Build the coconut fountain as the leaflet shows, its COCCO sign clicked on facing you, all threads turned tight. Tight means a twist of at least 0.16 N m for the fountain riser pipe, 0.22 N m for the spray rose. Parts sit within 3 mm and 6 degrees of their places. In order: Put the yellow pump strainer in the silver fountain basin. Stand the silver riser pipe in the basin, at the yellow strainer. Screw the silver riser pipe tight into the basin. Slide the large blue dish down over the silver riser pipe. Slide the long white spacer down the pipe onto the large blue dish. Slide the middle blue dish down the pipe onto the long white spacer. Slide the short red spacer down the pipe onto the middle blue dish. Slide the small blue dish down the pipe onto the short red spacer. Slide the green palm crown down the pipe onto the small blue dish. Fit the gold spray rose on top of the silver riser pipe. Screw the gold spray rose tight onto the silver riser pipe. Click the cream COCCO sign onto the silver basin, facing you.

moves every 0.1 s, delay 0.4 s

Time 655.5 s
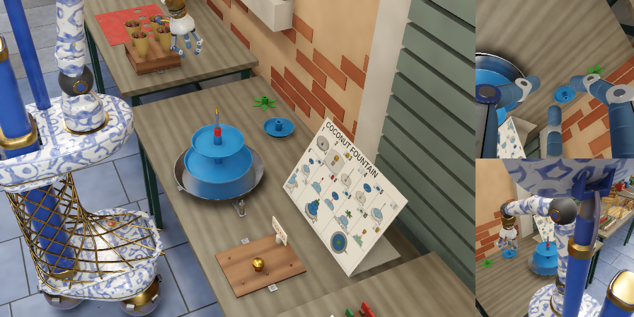C541 R455738670515598512578481559039t500472646i524514646m476514646e378651624

R520515498501501498500
R531523498502502498500
R538529497502502497500
R542533497502502496500
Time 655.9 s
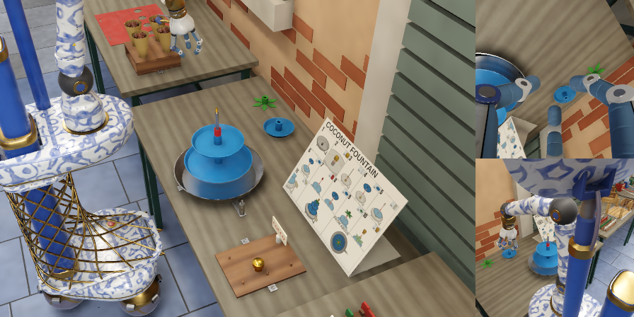C541 R458740669516598513578480559039t500472646i524514646m476514646e379652624

R544533497503502495500
R544533497503501495500
R544533496503502495500
R544534496503502495500
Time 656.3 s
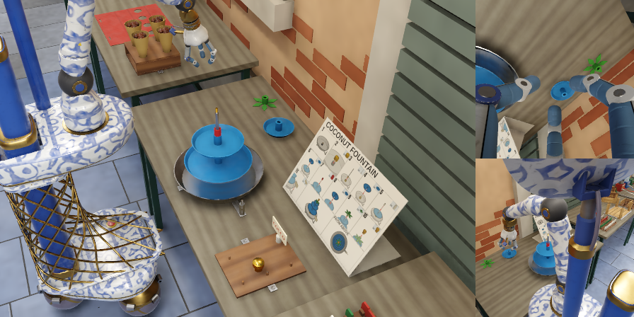C541 R472751668519597514579476556039t500472646i524514646m476514646e392655630

R543534497503502495500
R543533497503502495500
R544533497502502495500
R544533497502502495500
